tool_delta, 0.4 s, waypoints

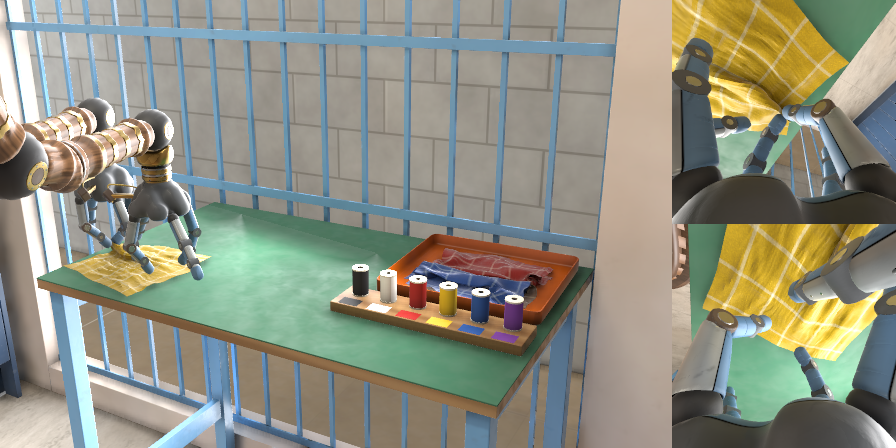R -372 606 1515, 0 100 0, 79 0 61, 55, tips 0 -38 179, 146 0 158, 0 37 179, -146 0 157. L -519 601 1634, 1 100 1, -77 1 -64, 0, tips 0 10 176, 122 0 175, 0 -8 175, -116 0 177. Base. Camera 618, -1 33 94, 100 2 0

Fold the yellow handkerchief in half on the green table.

R501499500500500499500t500501500i501500500m500500500r500500500 L503502486501500506500t500483488i495500502m500526481r500500500 B500500500
